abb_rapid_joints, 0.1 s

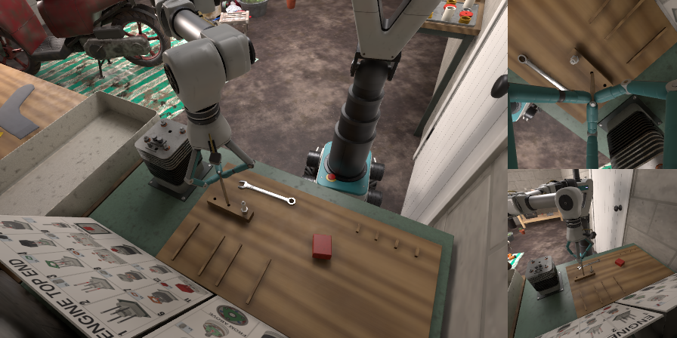R joints 88 58 -83 109 88 -93 137, 574 -305 136, 1 0 -100, 7 -100 0, 4, tips 0 -8 167, 8 5 167, -7 4 167. Torso joints 318. Base. Camera 905 -74 662, -57 -25 -78, -32 94 -7
MoveAbsJ [88.5,58.3,-83.1,109.3,87.7,-93.0,136.7], vmax, fine, tool0;
g_MoveTo 4.0;
Set_thumb [0.0,-8.2,167.1];
Set_index [8.0,4.6,167.0];
Set_middle [-6.8,3.8,167.0];
Set_torso [317.9];
Set_base [0.0,0.0,0.0];

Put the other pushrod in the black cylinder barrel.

MoveAbsJ [92.9,60.4,-80.0,108.3,92.1,-98.9,130.0], vmax, fine, tool0;
g_MoveTo 0.0;
Set_thumb [0.0,-5.0,165.4];
Set_index [3.4,1.7,164.4];
Set_middle [-2.2,1.1,164.5];
Set_base [0.1,-0.1,0.0];
